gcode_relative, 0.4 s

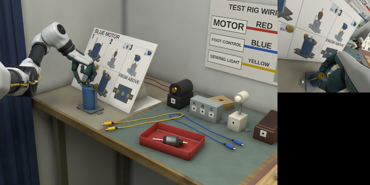R 671 -269 979, 0 1 -100, 30 -95 -1, 20, tips 14 28 124, 23 63 125, 5 63 125, -10 42 56, -22 42 51. Base. Camera -664 -590 1477, 92 7 -38, 8 -100 2

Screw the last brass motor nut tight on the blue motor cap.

G91 G1 X-0.5 Y-0.1 Z0.3 A0.1 B-0.1 C39.1 S21.4
M100 (index) 0.1 1.1 0.0
M100 (middle) 1.0 2.1 0.0
M100 (ring) 0.1 -1.1 6.0
M100 (little) -0.5 -1.6 4.6
